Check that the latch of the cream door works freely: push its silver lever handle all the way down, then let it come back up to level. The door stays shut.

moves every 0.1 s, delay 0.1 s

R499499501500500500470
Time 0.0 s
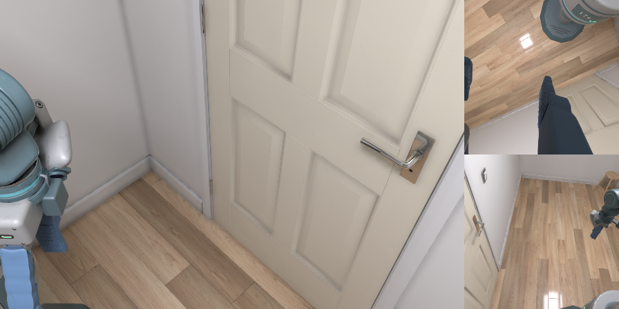C547 R439642334500600500500500600090e356548369

R504500504499499499500
R513502510499496496460
R523505516498494494460
R532508521497493491460
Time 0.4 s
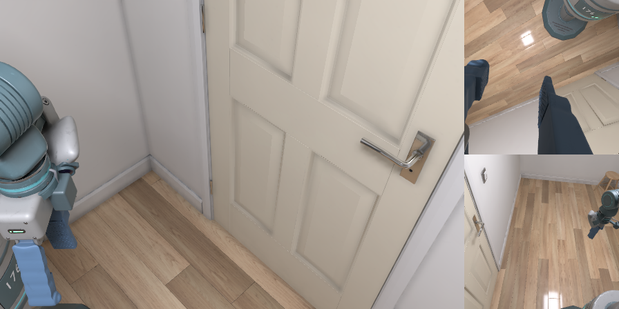C547 R444643337504600499496501600061e357548369

R539510526497492489460
R543510530497491487466
R546510531497492485500
R546511531498492485500
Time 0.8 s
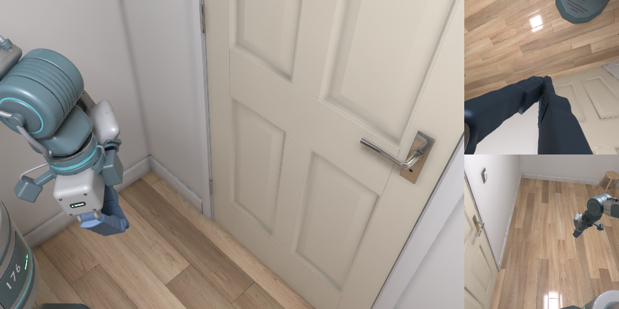C547 R461648348520598495485508599000e361548369

R546511531499493485500
R547510531500493485500
R547510532500494485500
R546510532500495485500
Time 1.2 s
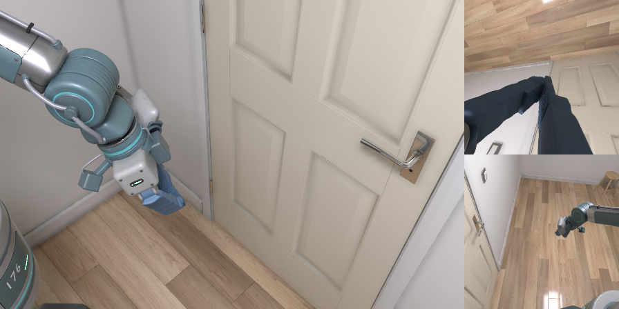C547 R481653362540592497477513596000e370549370

R546511532501495485500
R546510531502495485500
R546510531502495485500
R546510532502496484500
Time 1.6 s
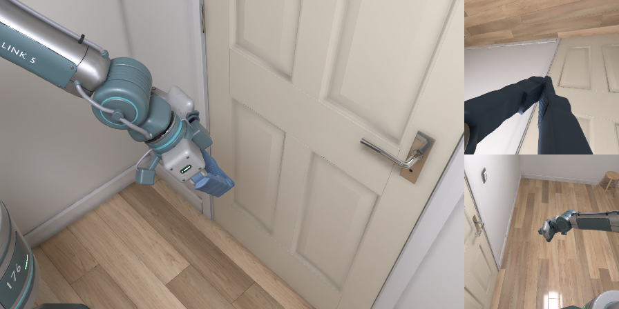C547 R502658376558582501474517595000e383553372

R546510532502496485500
R546510532503496485500
R545510532503497485500
R545510533504497485500
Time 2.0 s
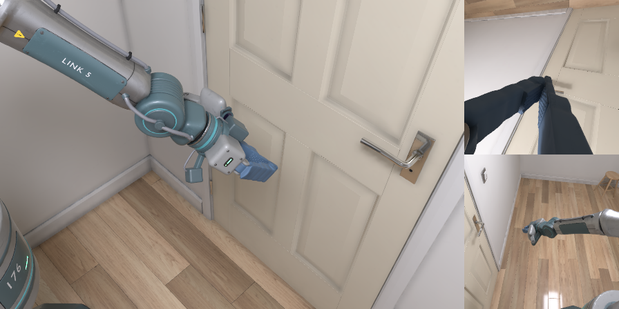C547 R522663389573568508472519594000e398559376

R545510533504497485500
R545510532504497485500
R545510531504497485500
R545510531504498486500
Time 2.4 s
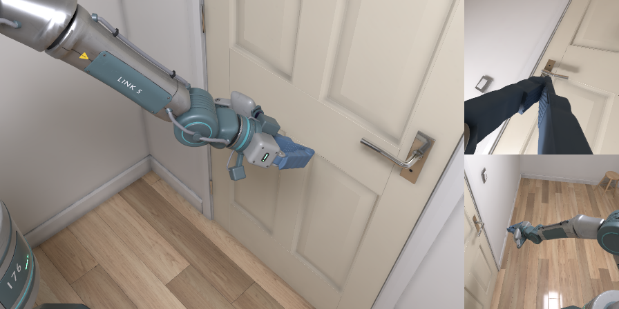C547 R541668404585551514472520594000e414570382

R545511530505498486500
R545510530505497485500
R545511530505497485500
R544511530505498486500
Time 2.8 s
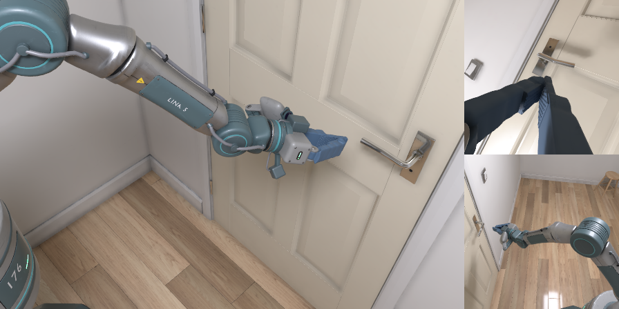C547 R561673418592532520472519594000e429587388

R540510528505498487500
R535508524505498488500
R528506518504499490500
R520504513503499493500
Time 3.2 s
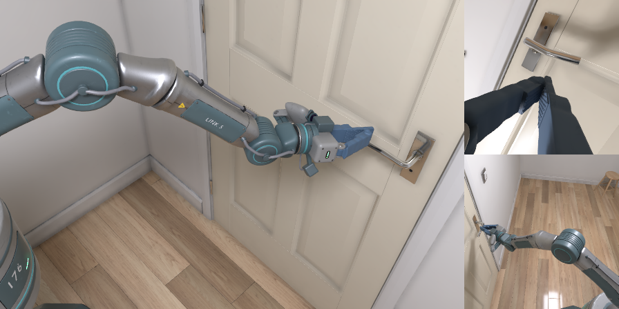C547 R578678430596515525473517595000e441608394

R511501506502499495500
R504499500
R500498498
hold
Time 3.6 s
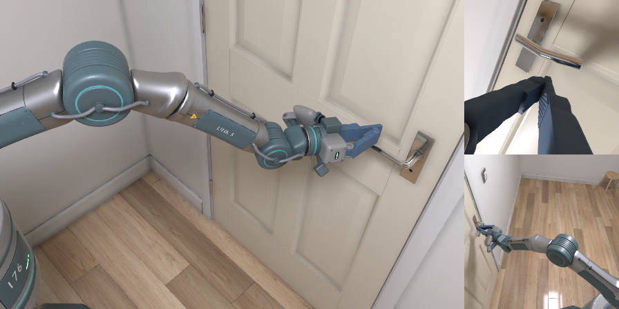C547 R582679433596509526473516595000e444618396

hold
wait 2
R498497498
R498497497
hold
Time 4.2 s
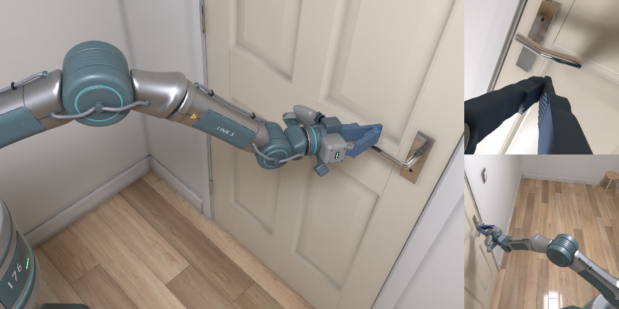C547 R582679433596509526473516595000e444618396

hold
hold
R500501502494498498500
R501503505488496495500
R501506505484495493500
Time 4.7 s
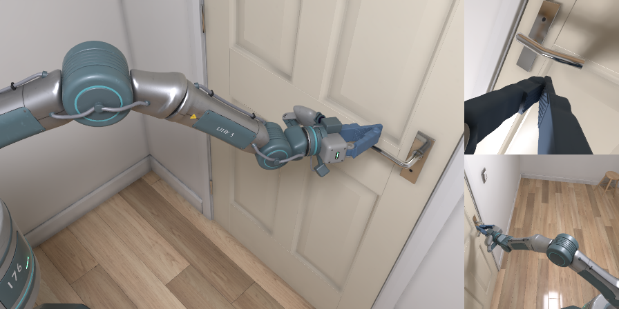C547 R582679433596508527472520594000e445619396

R500508504483495493500
R498510503483495493500
R497512503484494493500
R497513503484494493500
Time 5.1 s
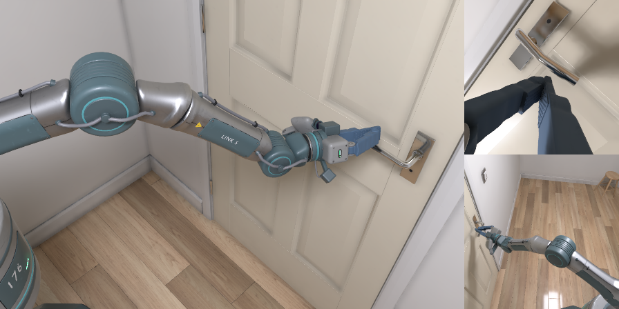C547 R583684436595506532469545584000e446624396

R498513503483495493500
R499520502483495494500
R500523502484495494500
R502524500485495495500
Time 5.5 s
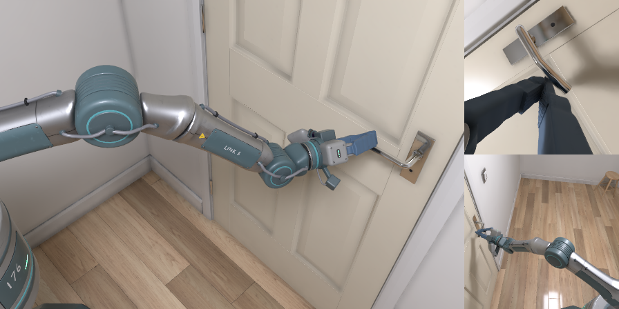C547 R582688437592503538470568567000e448630395

R503523499485495495500
R503521498486496496500
R503520496488497497500
R503516496491497498500
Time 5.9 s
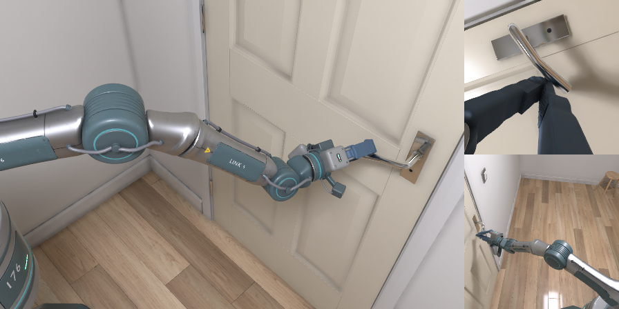C547 R583695438590504544473583549000e450638393

R503515495494498499500
R503512495497499500500
R503510495
R503509495
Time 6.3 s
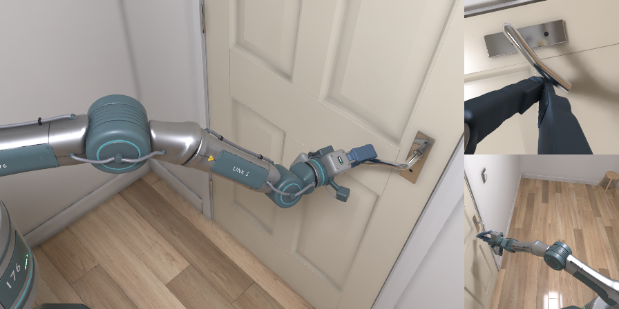C547 R584699438588504547475589539000e450643392

R502508495500501501500
R503508494
R503508494
R503508494
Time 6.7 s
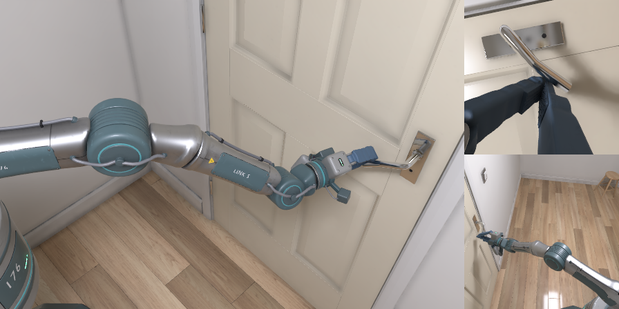C547 R585700437588504546475589539000e450644391

R502508494
R502507494
hold
hold
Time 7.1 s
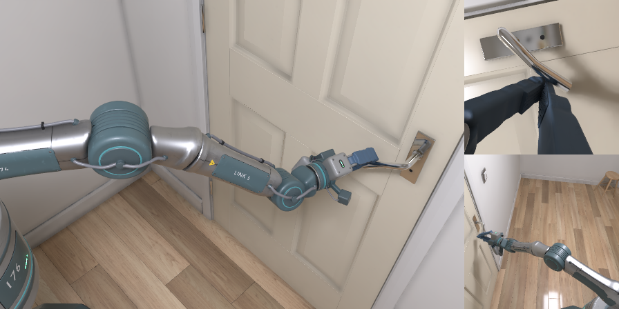C547 R585701437588504546475589539000e451646391

R502507493
R503508493
R504509492
R504509492
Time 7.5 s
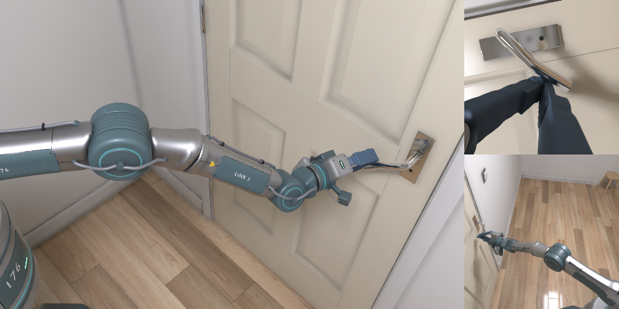C547 R586702437589504546475589539000e451647391

R504509492
R505510492
R506511491
R506512490
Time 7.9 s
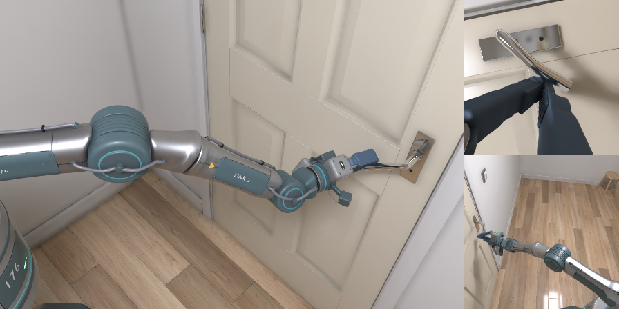C547 R586702437588504547476589539000e451648391

hold
hold
R503506494502501503500
R499500497504502504500
R496493499508503504500
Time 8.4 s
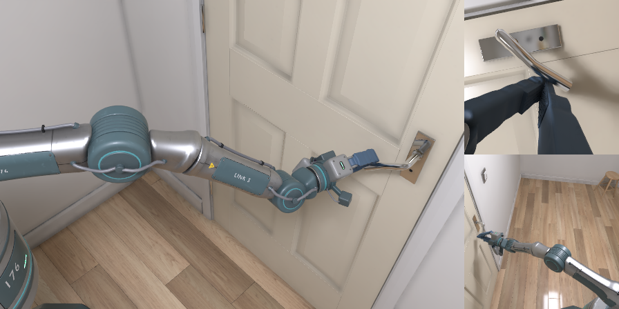C547 R586702437588504546475589539000e451647391

R493486499512504505500
R493483498514505506500
R494482498515505507500
R496481497516505507500
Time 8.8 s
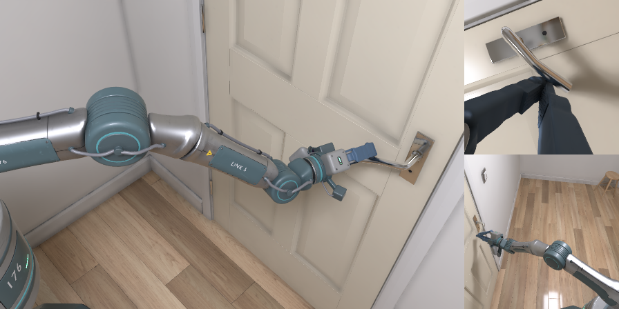C547 R584696438590504542472580553000e450638393

R497480495516505507500
R497478494516506507500
R497477493516506507500
R493476492514504506500
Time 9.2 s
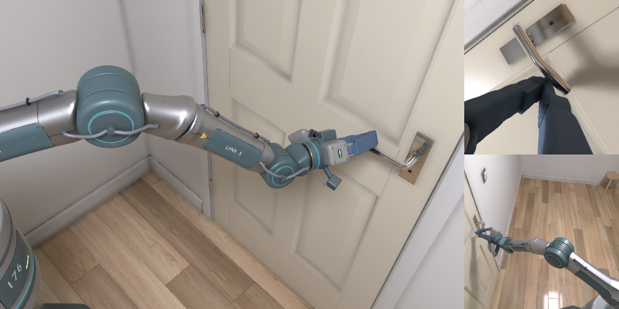C547 R583686437593504537469563572000e447628395

R488472492511503504540
R480471488510504504540
R472473484512504505540
R465478480513504505540
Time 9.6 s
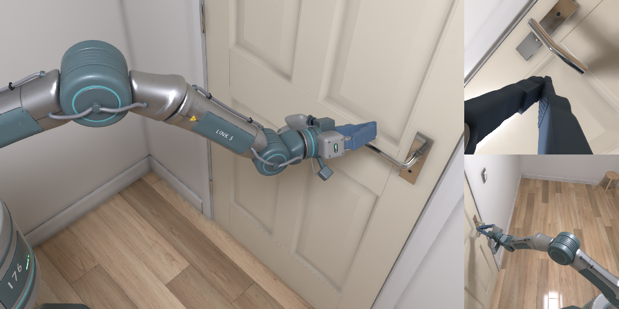C547 R578676433595505532469546583004e443614394

R461483477514504506540
R463489477513504505540
R467492479511504504533
R474496484509503504500
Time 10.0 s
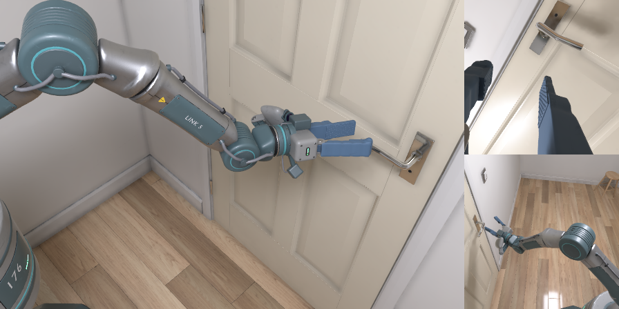C547 R563669424596507528471527592083e436597391

R481497488507502503500
R489499493
hold
hold
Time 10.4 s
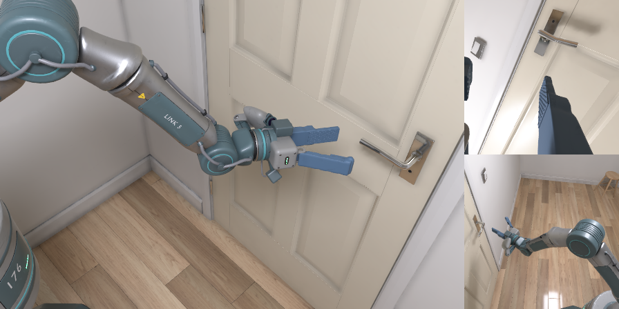C547 R555668419596509526473517595090e432590389

hold
hold
hold
hold
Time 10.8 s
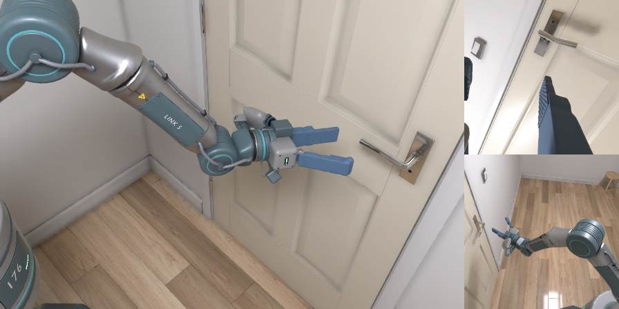C547 R555669419596509526473517595090e432590389

hold
hold
hold
hold
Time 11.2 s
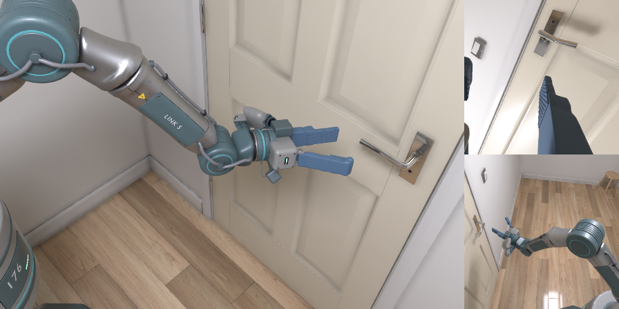C547 R555669419596509526473517595090e432590389

hold
hold
hold
hold
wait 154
done
